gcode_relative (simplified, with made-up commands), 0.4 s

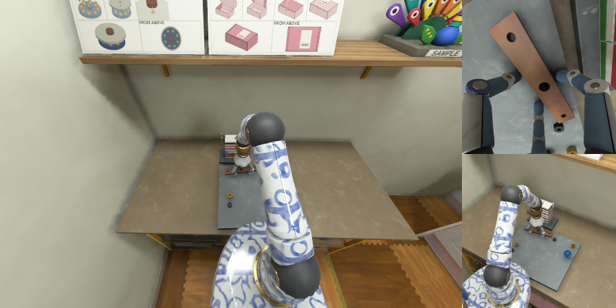R 538 99 36, 0 0 -100, 64 -77 0, 63, tips 0 -40 146, 34 19 146, -34 19 146. Base. Camera 18 152 776, 66 1 -75, 1 -100 0

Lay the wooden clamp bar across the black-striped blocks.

G91 G1 X0.0 Y0.0 Z0.0 A0.0 B0.0 C0.0 S42.0
M100 (thumb) 0.0 9.9 0.0
M100 (index) -8.8 -4.5 0.0
M100 (middle) 8.2 -4.4 0.0
